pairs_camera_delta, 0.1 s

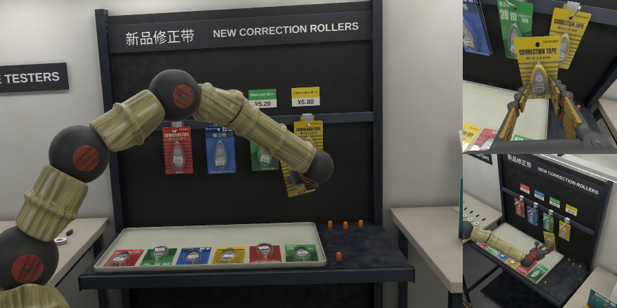R 204 72 1586, -2 14 99, 97 -25 6, 46. Base. Camera 566, -5 -98 -18

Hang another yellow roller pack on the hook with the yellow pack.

position x=+27 y=-16 z=-2 rotation rx=+5.6 ry=+5.0 rz=+9.6 grip=-3 | base forward=+0 left=+0 turn_left=+0.0
